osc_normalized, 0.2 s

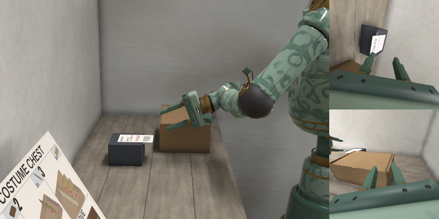R 432 -210 924, 86 50 -9, 51 -83 21, 36. L 525 165 921, 90 24 -37, 35 11 93, 48. Base. Camera 117 1568 1345, 27 -93 -26, -96 -29 0

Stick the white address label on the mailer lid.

[0.000, 0.000, 0.000, 0.000, 0.000, 0.000, 0.34, 0.049, 0.018, -0.087, 0.000, 0.000, 0.000, 0.13, 0.000, 0.000, 0.000]
